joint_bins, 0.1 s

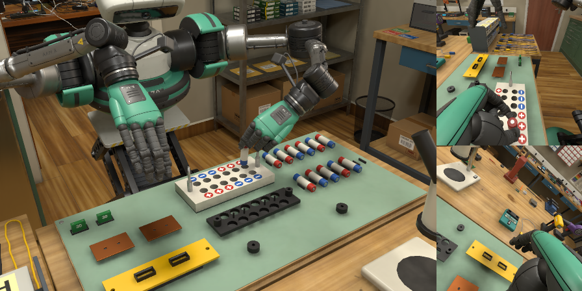R joints 120 50 -84 100 78 -83 49, 573 -177 1091, 0 0 -100, 100 2 0, 96, tips 15 -12 123, 21 106 124, 4 106 125, -13 107 122, -28 104 102. L joints 110 52 -98 92 143 -70 -24, 463 100 986, -54 -24 -81, -40 91 0, 6, tips 16 -32 125, 16 -61 125, 7 -44 66, -10 -42 59, -21 -41 53. Torso joints 195. Base. Camera 1207 -392 1475, -76 43 -49, 50 87 -3

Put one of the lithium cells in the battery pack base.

128 128 128 127 128 128 128 255 128 128 128 128 128 128 128 128 128 128 128 128 128 128 128 128 129 128 130 126 130 127 0 128 128 128 128 128 128 128 128 128 128 128 128 128 128 128 128 128 128 128
